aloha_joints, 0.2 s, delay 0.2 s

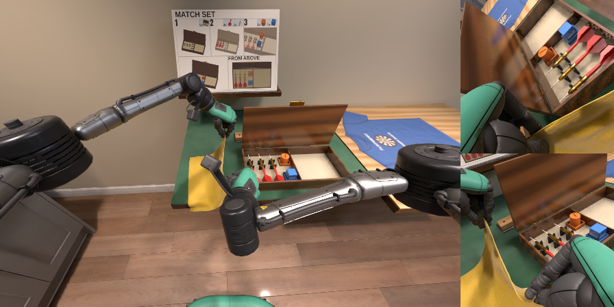R joints 79 29 -101 132 14 -105 165, 413 5 132, 53 47 -70, 66 -75 0, 0, tips 5 47 123, 18 44 123, 6 45 63, -10 43 56, -22 42 51. L joints 86 20 -80 58 104 -61 -59, 618 13 131, 16 1 -99, -5 100 1, 0, tips 13 -38 125, 17 -50 125, 6 -45 63, -10 -43 56, -22 -42 51. Torso joints 273. Base. Head 0 39. Camera 127 -1 511, 72 0 -69, -1 -100 0
[1.495, 0.347, -1.402, 1.017, 1.812, -1.071, -1.036, 0.00, 0.013, -0.038, 0.125, 0.017, -0.050, 0.125, 0.006, -0.045, 0.063, -0.010, -0.043, 0.056, -0.022, -0.042, 0.051, 1.383, 0.504, -1.764, 2.312, 0.236, -1.830, 2.876, 0.00, 0.005, 0.047, 0.123, 0.018, 0.044, 0.123, 0.006, 0.045, 0.063, -0.010, 0.043, 0.056, -0.022, 0.042, 0.051, 0.273, 0.000, 0.000, 0.000, -0.006, 0.674]

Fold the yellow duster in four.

[1.487, 0.324, -1.407, 1.001, 1.804, -1.055, -1.034, 0.00, 0.018, -0.064, 0.115, 0.022, -0.026, 0.114, 0.006, -0.045, 0.063, -0.010, -0.044, 0.056, -0.021, -0.042, 0.050, 1.353, 0.539, -1.762, 2.319, 0.199, -1.814, 2.860, 0.00, 0.018, 0.068, 0.115, 0.021, 0.027, 0.114, 0.006, 0.044, 0.063, -0.010, 0.043, 0.056, -0.021, 0.041, 0.051, 0.274, 0.000, 0.000, 0.000, -0.007, 0.674]
